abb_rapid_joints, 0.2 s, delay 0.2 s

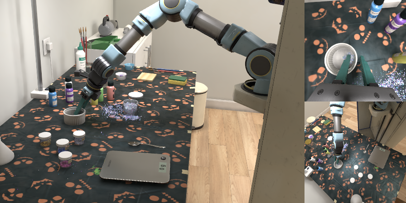R joints 71 63 33 87 -87 26 -106, 609 -693 31, 26 -41 -87, -85 -53 0, 30. Torso joints 661. Camera 1222 587 663, -57 -73 -38, -80 60 5
MoveAbsJ [70.9,63.2,32.8,86.5,-87.0,26.5,-105.6], vmax, fine, tool0;
g_MoveTo 29.5;
Set_torso [660.8];

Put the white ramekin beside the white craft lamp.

MoveAbsJ [71.2,61.4,33.1,88.2,-86.4,26.7,-105.5], vmax, fine, tool0;
